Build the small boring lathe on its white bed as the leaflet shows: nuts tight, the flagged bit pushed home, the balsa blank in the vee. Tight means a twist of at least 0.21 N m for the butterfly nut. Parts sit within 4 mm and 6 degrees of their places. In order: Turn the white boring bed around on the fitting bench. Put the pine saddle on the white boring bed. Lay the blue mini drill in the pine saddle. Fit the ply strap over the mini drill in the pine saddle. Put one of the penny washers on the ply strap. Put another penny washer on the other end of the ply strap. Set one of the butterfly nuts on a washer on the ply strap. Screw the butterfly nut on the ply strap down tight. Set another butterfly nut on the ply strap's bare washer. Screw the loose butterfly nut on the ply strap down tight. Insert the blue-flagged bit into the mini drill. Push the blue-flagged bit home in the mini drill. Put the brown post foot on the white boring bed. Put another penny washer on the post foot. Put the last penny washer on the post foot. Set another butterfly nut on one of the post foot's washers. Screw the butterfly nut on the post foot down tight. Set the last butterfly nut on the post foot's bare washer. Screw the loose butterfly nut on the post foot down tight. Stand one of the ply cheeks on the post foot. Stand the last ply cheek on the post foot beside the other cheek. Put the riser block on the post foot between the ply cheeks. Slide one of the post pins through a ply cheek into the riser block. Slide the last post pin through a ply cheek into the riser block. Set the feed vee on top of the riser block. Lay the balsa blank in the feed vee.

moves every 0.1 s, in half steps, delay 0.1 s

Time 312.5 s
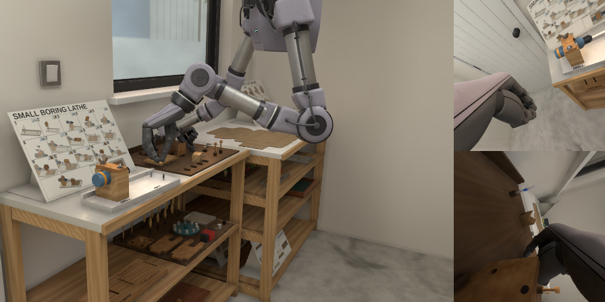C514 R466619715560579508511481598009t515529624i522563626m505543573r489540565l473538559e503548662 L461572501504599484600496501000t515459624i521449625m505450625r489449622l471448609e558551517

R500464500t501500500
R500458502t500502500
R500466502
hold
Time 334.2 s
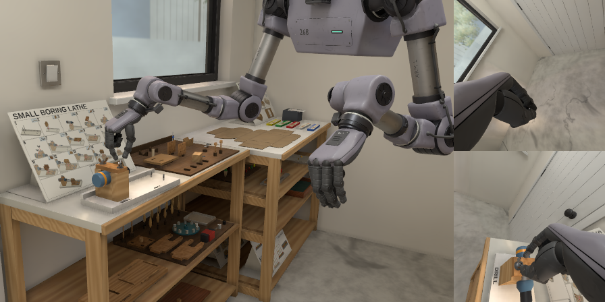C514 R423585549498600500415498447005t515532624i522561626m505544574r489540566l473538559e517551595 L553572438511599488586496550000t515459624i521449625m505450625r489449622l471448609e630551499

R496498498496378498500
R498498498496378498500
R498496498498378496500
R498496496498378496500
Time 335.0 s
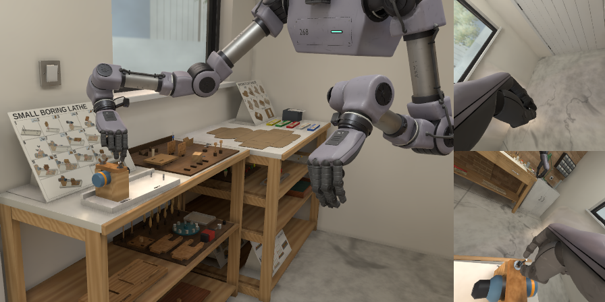C514 R423587548501600497558497419005t515532624i522561626m505544574r489540566l473538559e482530587 L553572437511599488586496550000t515459624i521449625m505450625r489449622l471448609e630551500

R500518504502594498500
R502508506500616500500
R502502502498620500500
R504500502498622500500t500499500i500500499
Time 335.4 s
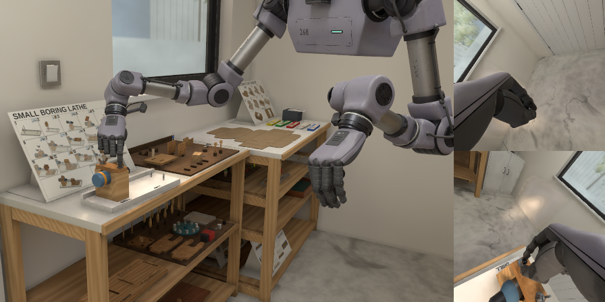C514 R423590549501600499497499400006t515532624i522562626m505544574r489540566l473538559e493539598 L553572438511599488586496550000t515459624i521449625m505450625r489449622l471448609e630551499

R502500502498622502500
R502500502500622502500
R504500500500622502500
R502498500500620502500i500499500
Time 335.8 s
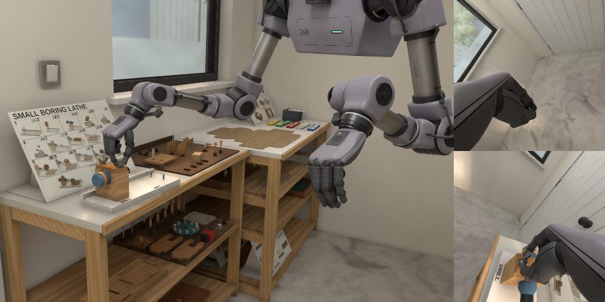C514 R423590549500600498421499438007t515531624i522562625m505544574r489540566l473538559e513550600 L553572438511599488586496550000t515459624i521449625m505450625r489449622l471448609e630551499

R502498500502622502500t501501500
R502498500502620502500
R502500498502622502500
R502500498504624502500
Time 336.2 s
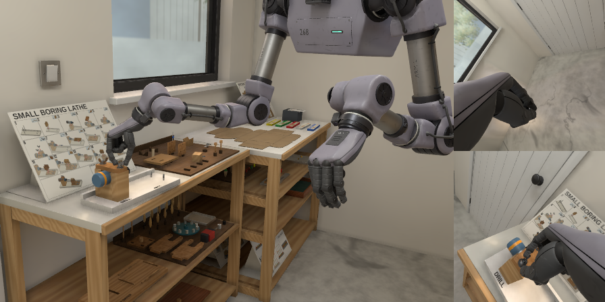C514 R424590549498600499402499520007t515531625i522561625m505544574r489540566l473538559e523552581 L553572437511599488586496550000t515459624i521449625m505450625r489449622l471448609e630551500

R502498496504622500500
R502498496504622500500
R502496498504604500500
R500490498502526500500i500500501
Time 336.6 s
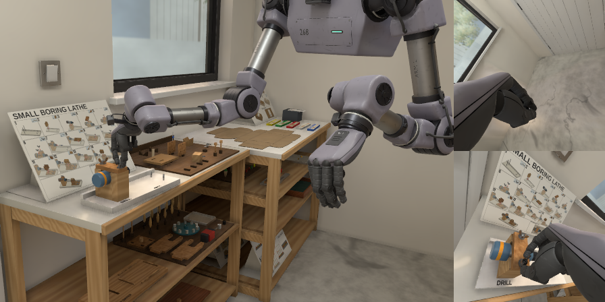C514 R424590549498600501451498587006t515531625i522561625m505544574r489540566l473538559e513544564 L553572438511599488586496550000t515459624i521449625m505450625r489449622l471448609e630551500

R498484502500438500500
R502484506500390500500
R498482504500382502500
R496484502500380502500
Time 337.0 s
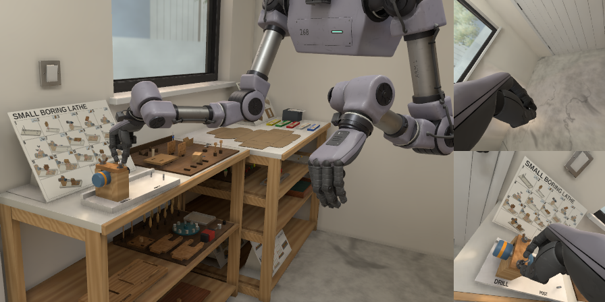C514 R424587549498600501420498560006t515532625i522561626m505544574r489540566l473538559e517547567 L553572438511599488586496550000t515459624i521449625m505450625r489449622l471448609e630551499

R496488502500378502500
R496492502498378500500
R496496500498380500500i500500499
R496496500498378500500
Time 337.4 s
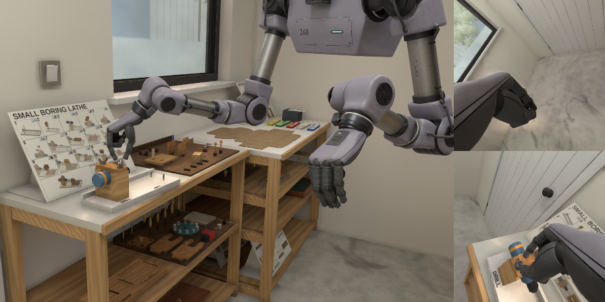C514 R424585549498600500403498476006t515532625i522561626m505544574r489540566l473538559e522552585 L553572437511599488586496550000t515459624i521449625m505450625r489449622l471448609e630551499

R496498498498380500500
R496496496496378498500
R496496496496380496500
R498496498498378498500
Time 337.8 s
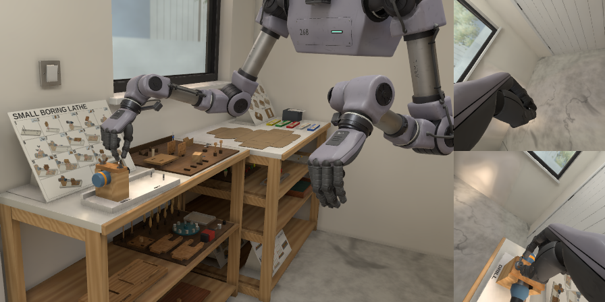C514 R423586549499600499446498416006t515532625i522561625m505544574r489540566l473538559e508547603 L553573438511599488586496550000t515459624i521449625m505450625r489449622l471448609e630551499

R498496498498378498500
R498498496498378496500
R498498494498386496500
R502508494498426496500
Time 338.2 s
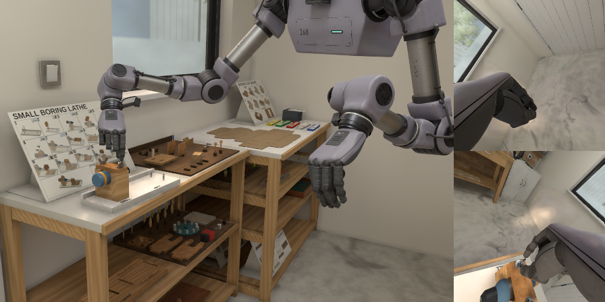C514 R423586548501600498540498408006t515532625i522561625m505544574r489540566l473538559e489536595 L553573438511599488586496550000t515459624i521449625m505450625r489449622l471448609e630551499

R504520498
R504518502
R500506500
hold
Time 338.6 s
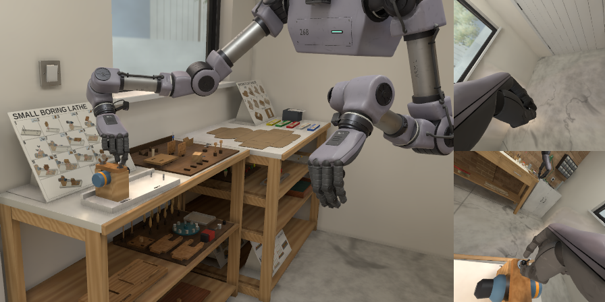C514 R423589548502600498558497419006t515532625i522561625m505544574r489540566l473538559e481529586 L553572438511599488586496550000t515459624i521449625m505450625r489449622l471448609e630551499

hold
R498506500500548500500
R498510502502596502500
R505510508500620500500
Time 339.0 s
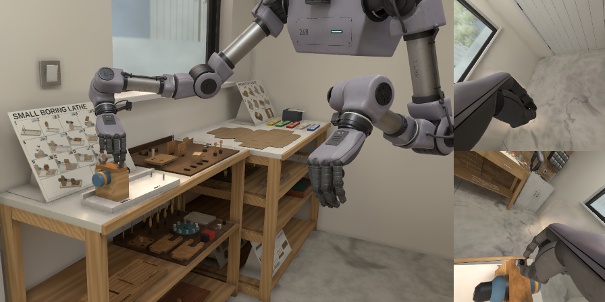C514 R422589548502600498540498408006t515532625i522562625m505544574r489540566l473538559e483532588 L552572437511599488586496550000t515459624i521449625m505450625r489449622l471448609e630551499

R502502504498622500500i500499500
R502500504498622500500
R504502502498620502500
R504502502498622502500
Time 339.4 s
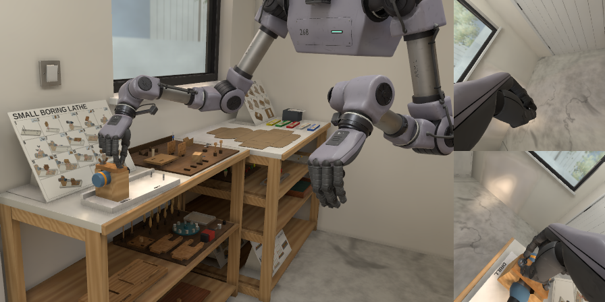C514 R423590549501600498455499411006t515531625i522562626m505544574r489540566l473538559e503545603 L553572438511599488586496550000t515459624i521449625m505450625r489449622l471448609e630551499

R504500502500620502500i500499500
R504500500502624502500
R504500500502624502500
R502500498502624502500i500498500
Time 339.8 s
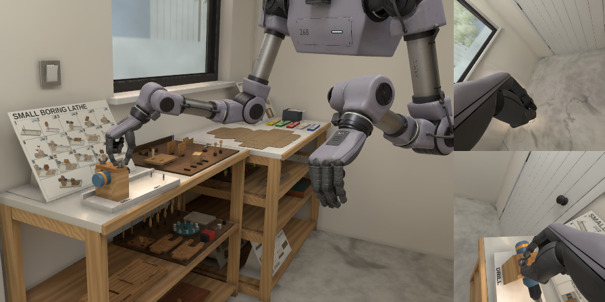C514 R424590549499600498403499476006t515531625i522562626m505544574r489540566l473538559e520552591 L553572438511599488586496550000t515459624i521449625m505450625r489449622l471448609e630551499

R502500498504622502500
R502500498504622502500
R502500498504622502500
R502500496502624500500
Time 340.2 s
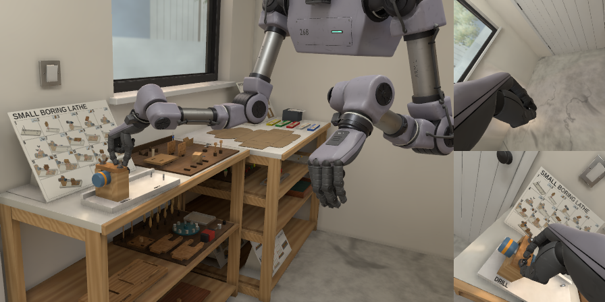C514 R424590549498600500419498559006t515531625i522561626m505544574r489540566l473538559e520549572 L553572438511599488586496550000t515459624i521449625m505450625r489449622l471448609e630551500

R502496496502606500500
R500490500504524500500t501501499
R500484502502436500500i500500499
R502484506502392498500
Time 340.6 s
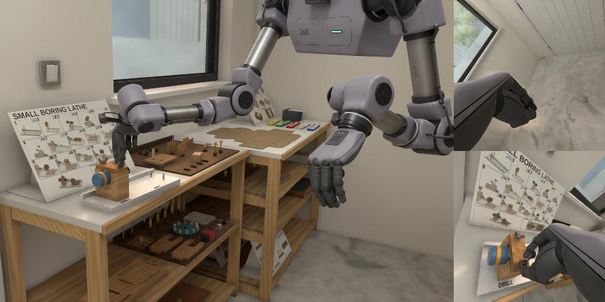C514 R424589548498600502451497587006t515531624i522560626m505544574r489540566l473538559e509542561 L553572437511599488586496550000t515459624i521449625m505450625r489449622l471448609e630551499

R498482504500378500500i500501500
R496484502500380500500t500500501
R496488504500380502500
R496494502498378502500
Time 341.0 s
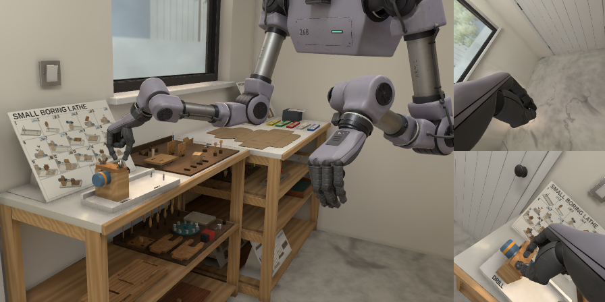C514 R424586549498600501402498520006t515532624i522561626m505544574r489540566l473538559e522550575 L553572437511599488586496550000t515459624i521449625m505450625r489449622l471448609e630551499

R496496500498378500500
R496498498498380498500
R496498498496380498500
R498498498496378498500
